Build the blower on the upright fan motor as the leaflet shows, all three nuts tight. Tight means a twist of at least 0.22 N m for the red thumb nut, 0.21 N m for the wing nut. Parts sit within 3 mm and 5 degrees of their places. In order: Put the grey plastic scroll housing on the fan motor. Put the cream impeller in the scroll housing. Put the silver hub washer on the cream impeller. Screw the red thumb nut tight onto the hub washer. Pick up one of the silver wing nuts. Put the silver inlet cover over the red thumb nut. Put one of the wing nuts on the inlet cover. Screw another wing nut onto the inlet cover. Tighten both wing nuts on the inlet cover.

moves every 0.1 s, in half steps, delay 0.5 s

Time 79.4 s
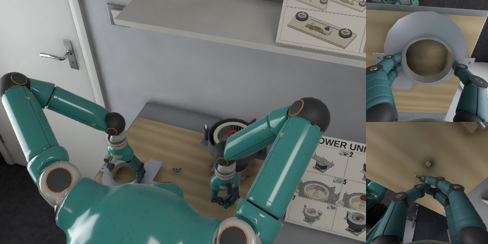C544 R514786453500600500597500525000t500499643i512506646m488501645e560674428 L431783486500600500407500538097t500559646i512445647m488445647e369684481

L517484501
L536466506
L555448509
L570436511
L579428511500498500500
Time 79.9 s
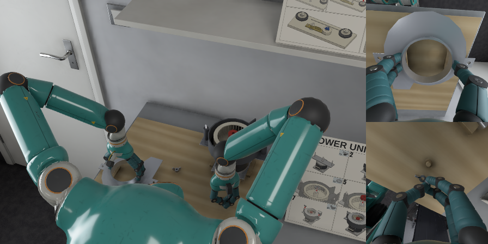C544 R514786453500600500597500525000t500499643i512506646m488501645e560674428 L431782486500600500408500538097t500559646i512445647m488445647e369684481

L582426511e565462507
L582424511e569460502
L582424511
L584426512
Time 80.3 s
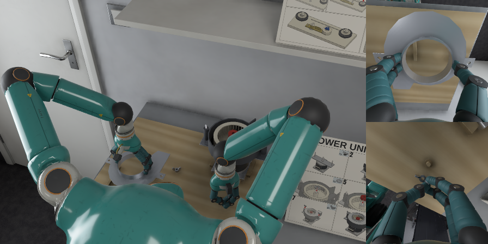C544 R514786453500600500597500525000t500499643i512506646m488501645e560674428 L442772488500600500408500538097t500559646i512445647m488445647e377679483

Rt500518489i500479487 L584428512
L587440513
L592456512
L598478515
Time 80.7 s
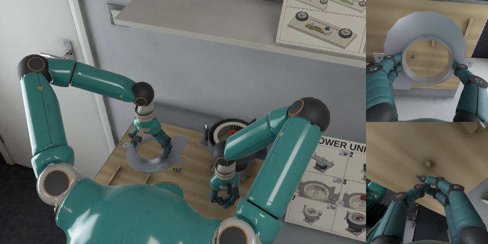C544 R514786452500600500597500525000t500499643i512506646m488501645e560674428 L460756490500600500407500537097t500559646i512445647m488445647e391671484

L604498517
L608510516502500499500
L608514516
L607516515
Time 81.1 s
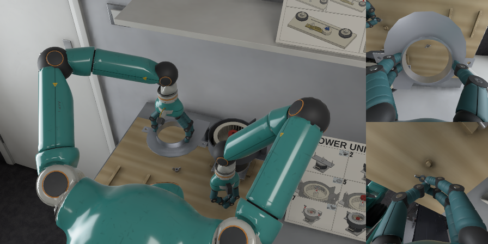C544 R514786452500600500597500525000t500498644i512505645m488501645e560674428 L479743493500600500407500537097t500559646i512445647m488445647e408667484

L603518515
L588516514
L570512511
L542506507
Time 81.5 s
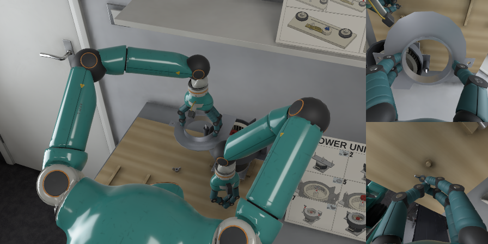C544 R514786453500600500597500525000t500498644i512506645m488501645e560674428 L503744497499600500407500537097t500559646i512445647m488445647e431672484

hold
hold
hold
hold
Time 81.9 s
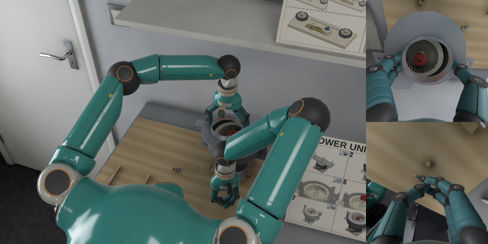C544 R514786453500600500597500525000t500498644i512506645m488501645e560674428 L522747500499600500407500537097t500559646i512445647m488445647e451681479

hold
L502500499
hold
L502502499502500499500
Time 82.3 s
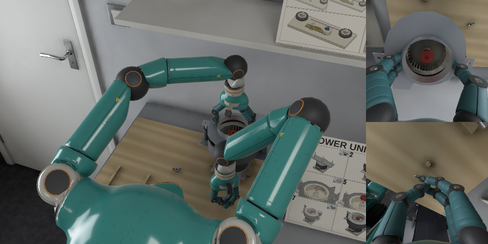C544 R514786453500600500597500525000t500498644i512506645m488501645e560674428 L524748500500600500407500537097t500559646i512445647m488445647e453682479

L502506499
L499508498
L499510498
L500510500
L500510500
L500510500
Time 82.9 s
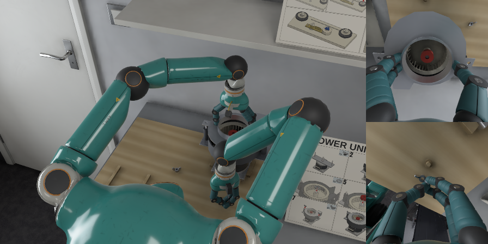C544 R514786453500600500597500525000t500498644i512506645m488501645e560674428 L524748500500600501407500537097t500559646i512445647m488445647e453682479

L500510500
L500510500
L500510500
L500508500
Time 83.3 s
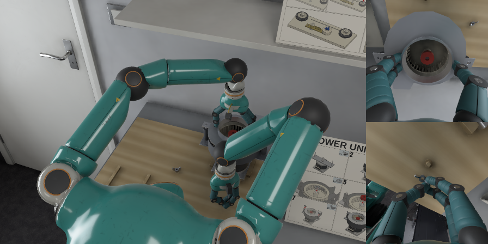C544 R514786453500600500597500525000t500498644i512506645m488501645e560674428 L524750500500600501407500537097t500559646i512445647m488445647e453683479

hold
hold
R503488505500482500500 L500504500t500491501i500507501m500507501
R505476509500464500500 Lt500499500i500501500m500501500
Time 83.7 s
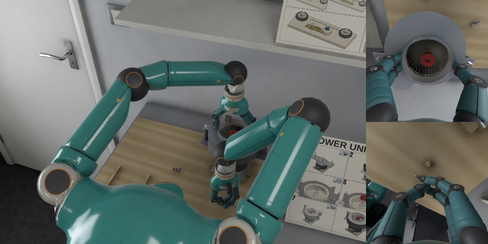C544 R514786453500600500597500525000t500498644i512506645m488501645e560674428 L524753500500600501407500537097t500559646i512445647m488445647e453684480

R509464511500448500500 Lt500501500i500499500m500499500
R510458513499436498500 Lt500503500i500497500m500497500
R509454515499430498500 Lt500503500i500496500m500496500
R509454515498426501500 L500498500t500495500i500502500m500501500
